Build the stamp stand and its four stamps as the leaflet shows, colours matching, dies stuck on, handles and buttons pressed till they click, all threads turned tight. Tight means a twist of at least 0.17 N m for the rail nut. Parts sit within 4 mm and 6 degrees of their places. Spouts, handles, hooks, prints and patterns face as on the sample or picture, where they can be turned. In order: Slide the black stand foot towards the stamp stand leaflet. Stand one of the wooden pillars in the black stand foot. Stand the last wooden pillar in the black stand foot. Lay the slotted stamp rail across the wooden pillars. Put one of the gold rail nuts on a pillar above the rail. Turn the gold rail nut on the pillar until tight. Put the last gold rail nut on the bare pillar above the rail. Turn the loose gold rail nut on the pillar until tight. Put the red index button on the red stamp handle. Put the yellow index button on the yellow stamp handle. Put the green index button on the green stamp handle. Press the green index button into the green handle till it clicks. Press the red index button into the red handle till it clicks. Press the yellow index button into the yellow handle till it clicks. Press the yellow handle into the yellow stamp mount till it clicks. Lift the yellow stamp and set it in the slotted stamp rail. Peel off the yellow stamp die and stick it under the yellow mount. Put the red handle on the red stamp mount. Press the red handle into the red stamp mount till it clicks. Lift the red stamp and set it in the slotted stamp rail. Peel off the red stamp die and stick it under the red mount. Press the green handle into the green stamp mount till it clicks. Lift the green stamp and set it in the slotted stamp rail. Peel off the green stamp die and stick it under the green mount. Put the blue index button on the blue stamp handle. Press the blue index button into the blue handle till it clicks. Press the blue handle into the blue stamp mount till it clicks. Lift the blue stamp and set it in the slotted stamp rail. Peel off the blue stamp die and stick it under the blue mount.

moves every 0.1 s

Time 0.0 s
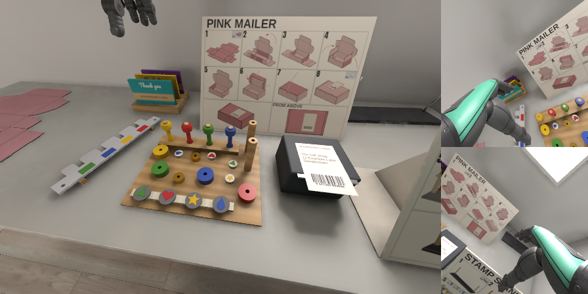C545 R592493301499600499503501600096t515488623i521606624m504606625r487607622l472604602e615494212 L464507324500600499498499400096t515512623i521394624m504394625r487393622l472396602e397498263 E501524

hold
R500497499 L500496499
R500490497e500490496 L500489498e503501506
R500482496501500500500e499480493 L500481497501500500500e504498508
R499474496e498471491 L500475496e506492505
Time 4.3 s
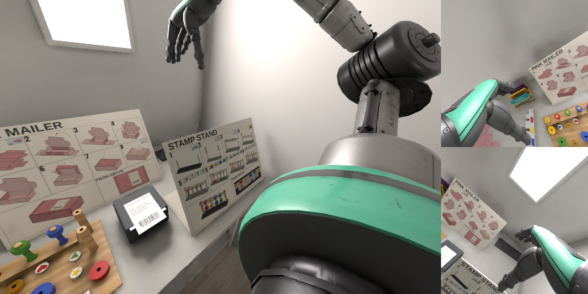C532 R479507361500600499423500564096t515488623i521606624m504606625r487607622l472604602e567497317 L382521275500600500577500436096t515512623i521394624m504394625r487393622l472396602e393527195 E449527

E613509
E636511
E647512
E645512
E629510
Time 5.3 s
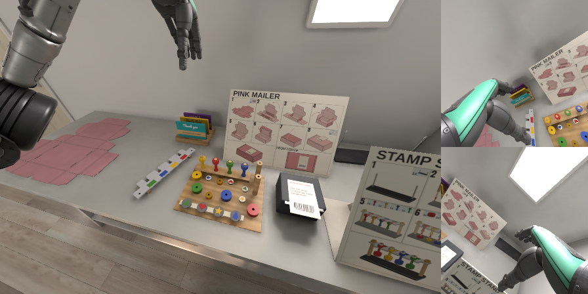C540 R604504312499600500515500599096t515488623i521606624m504606625r487607622l472604602e611494213 L480518350500600500486500401096t515512623i521394624m504394625r487393622l472396602e417524299 E508531

hold
hold
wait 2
R500495498 L500495499e504501501
R500486497e499488498 L499486498e510497501
R499477497e498479497 L499477498e513490500
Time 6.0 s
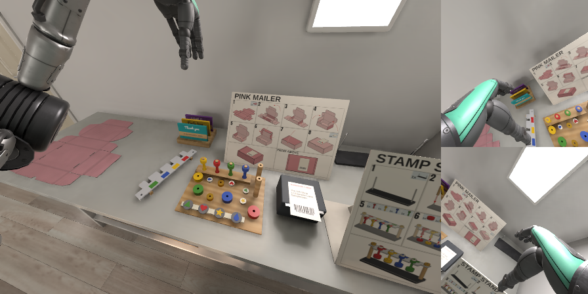C540 R604503312499600500515500599096t515488623i521606624m504606625r487607622l472604602e611495214 L480517351500600500485500401096t515512623i521394624m504394625r487393622l472396602e419527300 E509532

R499472498e497473498 L500472498e514485498
R499472499e496471499 L500472499e514483498
R500475501e497473498 L500476500e511483497
R500480502e498475498 L500480501e510485497
R501484502e499477498 L500485502e509488497
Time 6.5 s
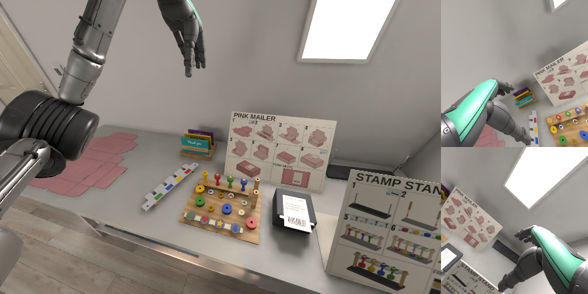C537 R605504317500600500515500599096t515488623i521606624m504606625r487607622l472604602e610495219 L481517357500600500485500401096t515512623i521394624m504394625r487393622l472396602e427532305 E509531

R501491502e501483498 L500492502e506493497
R500498502 L500499502
hold
L500501501499500500500
hold
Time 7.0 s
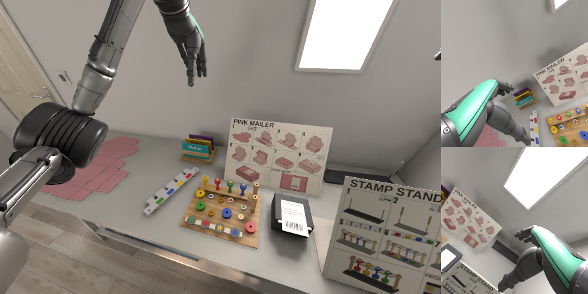C536 R605507319500600499515501599096t515488623i521606624m504606625r487607622l472604602e611494220 L482521359500600499485499401096t515512623i521394624m504394625r487393622l472396602e429535306 E509531

hold
hold
Li501500500r500508501l500501501
Li502500500m501500500r500538496l502520507
Li502500500m502500500r502562471l505552498
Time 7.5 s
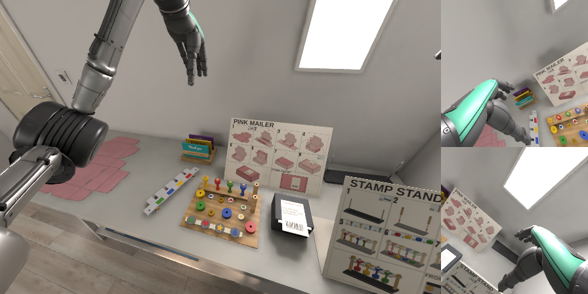C536 R605507319500600500515500599096t515488623i521606624m504606625r487607622l472604602e611494220 L482521359500600499485499401096t515512623i522395624m505394625r487421621l473410608e429534306 E509531

Lr502552450l507562471
Lr503524452l505539452
Ll502512463
Ll500499484
Lr500500498l501500497
